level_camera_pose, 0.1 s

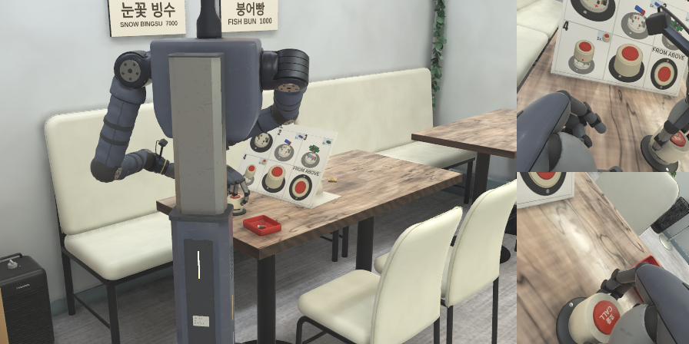R -87 667 1900, 0 100 0, 89 0 -46, 52, tips 15 14 125, 23 81 125, 6 81 125, -10 43 56, -22 42 51. L -222 633 1975, 68 57 -45, -56 0 -83, 28, tips 15 -17 124, 15 -76 126, 6 -43 74, -10 -40 66, -21 -39 60. Base. Camera 713, 0 28 96, 100 1 0
R478667725500600500589500454052t500500500i500500500m500500500r500500500l500500500 L444658744568557455444500417028t500500500i500500500m500500500r500500500l500500500 B500500500

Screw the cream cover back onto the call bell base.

R478669725500600500589500454037t502529494i499485498m500484496r500499500
